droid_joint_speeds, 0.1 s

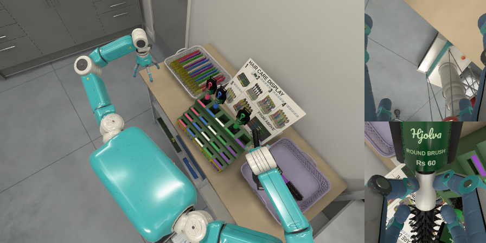R joints 115 85 -68 126 100 -93 -25, 415 -275 272, 50 -5 -86, -1 100 -7, 38, tips 0 -16 122, 19 0 122, 0 35 123, -34 0 122. L joints 78 96 -48 101 -71 108 12, 401 457 202, 0 -1 -100, 96 -30 1, 126, tips 0 73 123, 73 0 123, 0 -73 123, -73 0 123. Torso joints 323. Base. Camera 23 -188 981, 34 31 -89, 72 -69 4

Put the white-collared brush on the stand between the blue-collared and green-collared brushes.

[0.34, -0.33, -0.14, 0.25, -0.32, 0.07, -1.05, 0.82, 0.000, 0.000, 0.000, 0.000, -0.010, 0.000, 0.000, 0.000, 0.000, 0.010, 0.000, 0.000, -0.03, 0.01, -0.01, 0.02, -0.01, -0.04, 0.00, 0.00, 0.000, 0.000, 0.000, 0.000, 0.000, 0.000, 0.000, 0.000, 0.000, 0.000, 0.000, 0.000, 0.014, 0.000, 0.000, 0.00]
